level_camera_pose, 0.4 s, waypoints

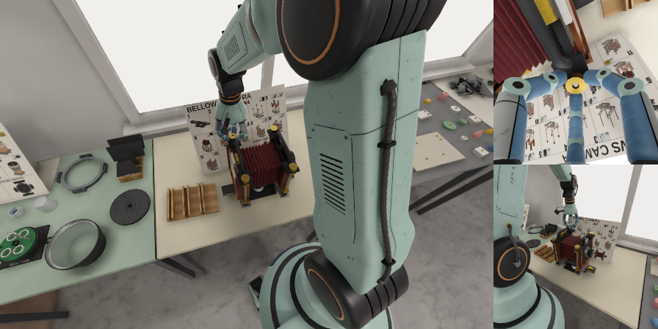R -46 512 468, 0 100 1, -79 -1 62, 25, tips 0 -21 147, 17 9 147, -18 11 147. Base. Camera 771, 0 83 56, 100 0 0
R488628367500600501421499562025t500500500i500500500m500500500 B500500500

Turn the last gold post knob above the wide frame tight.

R488628367500600500401500483030t500498500i502501500m498501500
